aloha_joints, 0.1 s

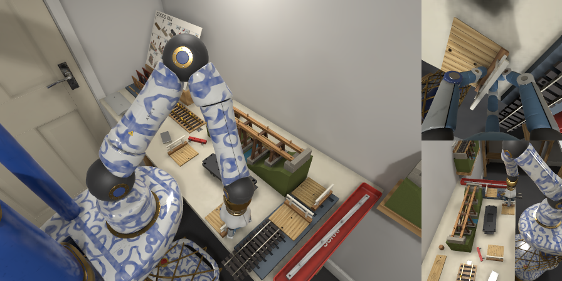R joints 13 43 -45 136 69 37 -16, 249 -221 18, 2 12 -99, -17 -98 -12, 10, tips 0 -18 146, 8 8 143, -8 8 143. Torso joints 572. Base. Camera -23 -452 778, 49 51 -71, 64 -76 -10
[0.227, 0.755, -0.787, 2.378, 1.201, 0.652, -0.281, 0.07, 0.000, -0.018, 0.146, 0.008, 0.008, 0.143, -0.008, 0.008, 0.143, 0.572, 0.000, 0.000, 0.000]

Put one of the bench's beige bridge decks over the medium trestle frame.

[0.202, 0.728, -0.817, 2.384, 1.160, 0.665, -0.245, 0.00, 0.000, -0.009, 0.142, 0.004, 0.003, 0.141, -0.004, 0.002, 0.141, 0.572, 0.000, 0.000, 0.000]
